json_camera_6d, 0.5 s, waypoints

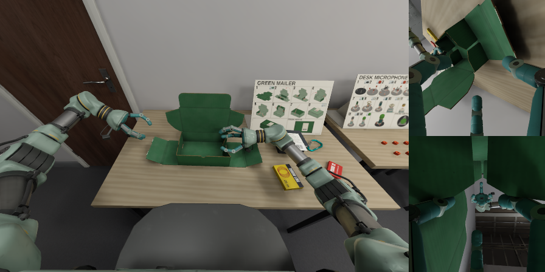R 88 14 648, -97 8 22, -19 23 -95, 69, tips 0 -43 145, 37 21 146, -37 21 145. L -283 -18 636, 79 47 40, -61 52 59, 80, tips 0 48 147, 42 -24 147, -41 -24 146. Base. Head 1 45. Camera 1376, 0 -70 -71
{"right": {"position": [0.088, 0.014, 0.648], "rotation": [0.124, 0.970, 0.209, -0.193, 0.230, -0.954], "gripper": 0.069, "thumb": [0.000, -0.043, 0.145], "index": [0.037, 0.021, 0.146], "middle": [-0.037, 0.021, 0.145]}, "left": {"position": [-0.283, -0.018, 0.636], "rotation": [-0.068, 0.713, -0.698, -0.614, 0.521, 0.593], "gripper": 0.080, "thumb": [0.000, 0.048, 0.147], "index": [0.042, -0.024, 0.147], "middle": [-0.041, -0.024, 0.146]}, "base": [0.000, 0.000, 0.000], "head": [0.011, 0.790]}

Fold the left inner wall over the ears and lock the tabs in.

{"right": {"position": [0.085, 0.029, 0.658], "rotation": [0.122, 0.974, 0.192, -0.188, 0.212, -0.959], "gripper": 0.079, "thumb": [0.000, -0.048, 0.146], "index": [0.050, 0.015, 0.145], "middle": [-0.037, 0.022, 0.146]}, "left": {"position": [-0.274, 0.045, 0.679], "rotation": [-0.045, 0.713, -0.700, -0.732, 0.453, 0.509], "gripper": 0.063, "thumb": [0.000, 0.040, 0.146], "index": [0.033, -0.019, 0.146], "middle": [-0.031, -0.018, 0.143]}, "base": [0.000, 0.000, 0.000], "head": [0.010, 0.790]}
